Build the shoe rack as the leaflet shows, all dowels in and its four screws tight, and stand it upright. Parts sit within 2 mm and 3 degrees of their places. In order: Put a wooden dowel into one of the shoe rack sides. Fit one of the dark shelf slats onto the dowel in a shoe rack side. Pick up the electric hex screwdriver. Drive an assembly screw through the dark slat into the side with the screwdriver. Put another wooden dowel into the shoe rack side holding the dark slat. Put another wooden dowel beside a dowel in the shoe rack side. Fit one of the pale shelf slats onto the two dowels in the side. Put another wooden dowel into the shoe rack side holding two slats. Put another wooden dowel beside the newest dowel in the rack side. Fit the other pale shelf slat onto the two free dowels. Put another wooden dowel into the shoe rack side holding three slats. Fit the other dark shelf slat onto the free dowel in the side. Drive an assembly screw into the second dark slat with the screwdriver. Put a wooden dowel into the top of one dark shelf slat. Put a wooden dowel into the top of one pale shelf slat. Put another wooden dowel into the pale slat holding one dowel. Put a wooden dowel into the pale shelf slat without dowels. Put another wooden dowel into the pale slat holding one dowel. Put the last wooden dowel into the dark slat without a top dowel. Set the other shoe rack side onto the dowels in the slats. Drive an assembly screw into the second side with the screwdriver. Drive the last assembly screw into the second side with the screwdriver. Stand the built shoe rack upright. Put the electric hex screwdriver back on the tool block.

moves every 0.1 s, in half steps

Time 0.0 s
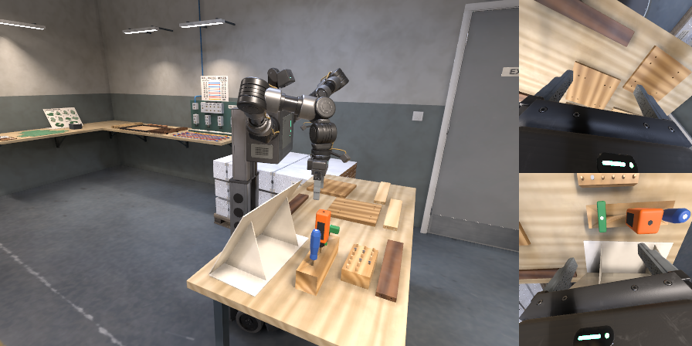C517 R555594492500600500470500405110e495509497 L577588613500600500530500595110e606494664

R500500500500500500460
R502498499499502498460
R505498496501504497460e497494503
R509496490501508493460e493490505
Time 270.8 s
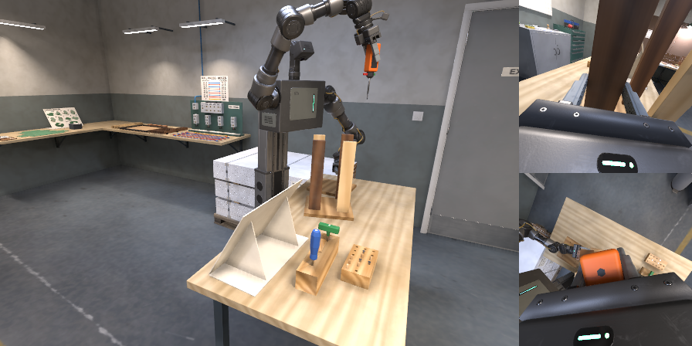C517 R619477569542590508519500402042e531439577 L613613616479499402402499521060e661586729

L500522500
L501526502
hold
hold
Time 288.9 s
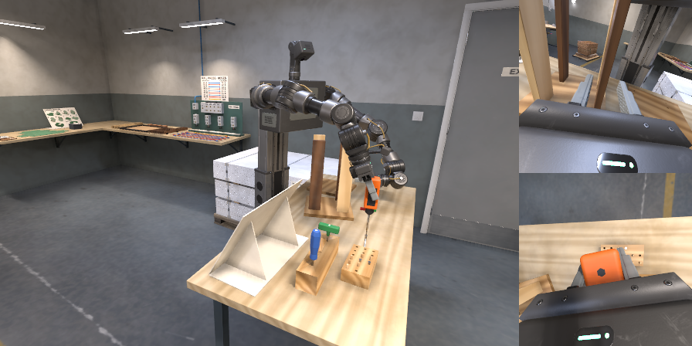C517 R600590477542590487470500405042e530512534 L628620614402502521521500598044e665562653

L490528506501498502500
L493516503
hold
hold
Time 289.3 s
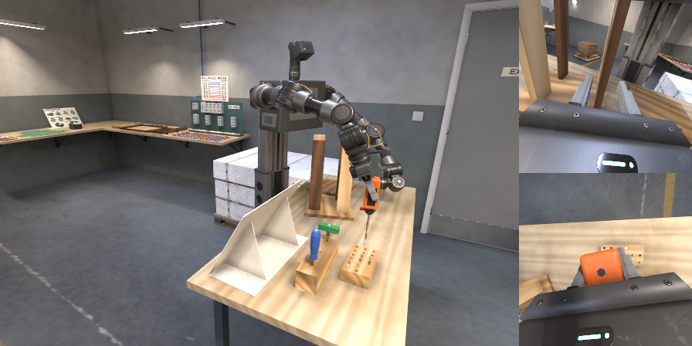C517 R600590477542590487470500405042e530512534 L627624615402501520520500598044e662566653

L501500502
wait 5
L501500502
hold
hold
hold
L492498501
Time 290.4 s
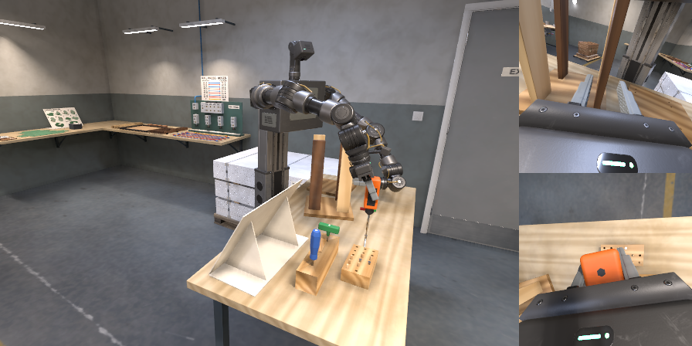C517 R600590477542590487470500405042e530512534 L627624615402501520520500598044e662566653

L484498502
L469496504499498503500
L455496507
L440496512
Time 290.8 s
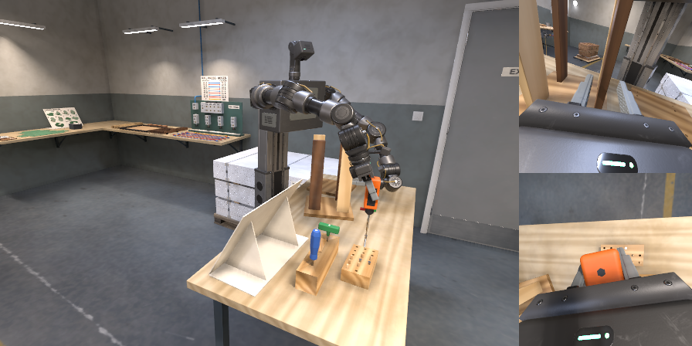C517 R600591477542590487470500405042e530512534 L623624615402500519519500598044e664565655

L433498515
L431498515
L434498514
L444500512
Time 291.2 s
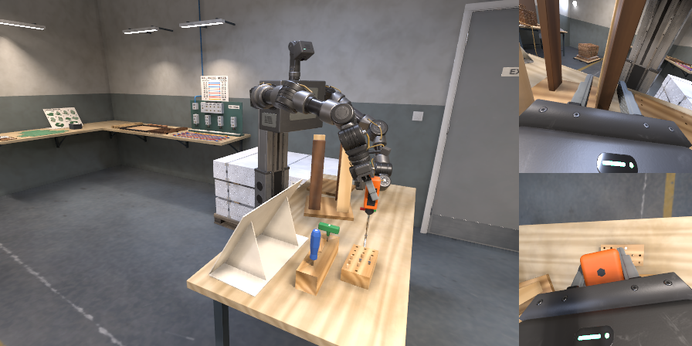C517 R600590477542590487470500405042e530512534 L608623618402500519519500598044e667563656

L453500511
L466500507
L478500505
L488500503
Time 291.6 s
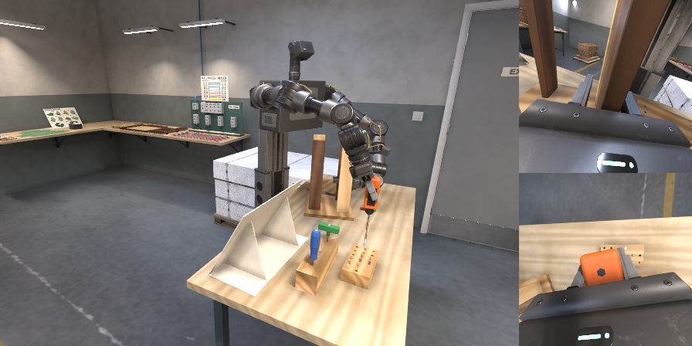C517 R600590477542590487470500405042e530512534 L600623620402500519519500598044e667563656

L493500503
hold
hold
hold
L496498502500500500460
